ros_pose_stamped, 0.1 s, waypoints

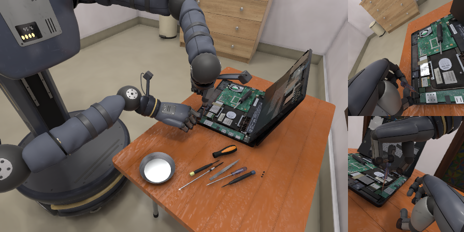R 522 148 545, 29 44 -85, 91 14 38, 17, tips 17 24 106, 17 69 107, 7 43 74, -10 40 66, -21 39 60. L 542 227 588, 1 5 -100, 33 -94 -4, 1, tips 17 -34 106, 19 -55 108, 7 -45 63, -10 -43 56, -22 -42 51. Camera 690 -290 1003, -34 65 -68, 87 49 3
right_pose: {position: {x: 0.5225, y: 0.1484, z: 0.5446}, orientation: {x: -0.595, y: -0.756, z: -0.272, w: 0.023}}
right_gripper: {position: 0.0174}
right_thumb: {thumb_x: 0.0171, thumb_y: 0.0240, thumb_z: 0.1064}
right_index: {index_x: 0.0170, index_y: 0.0694, index_z: 0.1073}
right_middle: {middle_x: 0.0066, middle_y: 0.0434, middle_z: 0.0737}
right_ring: {ring_x: -0.0100, ring_y: 0.0405, ring_z: 0.0657}
right_little: {little_x: -0.0211, little_y: 0.0390, little_z: 0.0595}
left_pose: {position: {x: 0.5418, y: 0.2274, z: 0.5879}, orientation: {x: -0.985, y: -0.170, z: -0.009, w: 0.024}}
left_gripper: {position: 0.0009}
left_thumb: {thumb_x: 0.0174, thumb_y: -0.0344, thumb_z: 0.1064}
left_index: {index_x: 0.0186, index_y: -0.0551, index_z: 0.1083}
left_middle: {middle_x: 0.0066, middle_y: -0.0454, middle_z: 0.0625}
left_ring: {ring_x: -0.0102, ring_y: -0.0429, ring_z: 0.0560}
left_little: {little_x: -0.0220, little_y: -0.0422, little_z: 0.0506}

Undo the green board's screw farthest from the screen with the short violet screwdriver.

right_pose: {position: {x: 0.5225, y: 0.1484, z: 0.5442}, orientation: {x: -0.595, y: -0.756, z: -0.271, w: 0.023}}
right_gripper: {position: 0.0183}
right_index: {index_x: 0.0167, index_y: 0.0694, index_z: 0.1073}
right_middle: {middle_x: 0.0066, middle_y: 0.0435, middle_z: 0.0736}
right_ring: {ring_x: -0.0100, ring_y: 0.0405, ring_z: 0.0659}
right_little: {little_x: -0.0216, little_y: 0.0390, little_z: 0.0598}
left_pose: {position: {x: 0.5412, y: 0.2277, z: 0.5973}, orientation: {x: -0.986, y: -0.167, z: -0.011, w: 0.024}}
left_gripper: {position: 0.0002}
left_thumb: {thumb_x: 0.0187, thumb_y: -0.0505, thumb_z: 0.0979}
left_index: {index_x: 0.0223, index_y: -0.0379, index_z: 0.0963}
left_middle: {middle_x: 0.0066, middle_y: -0.0446, middle_z: 0.0631}
left_ring: {ring_x: -0.0106, ring_y: -0.0423, ring_z: 0.0558}
left_little: {little_x: -0.0216, little_y: -0.0421, little_z: 0.0505}
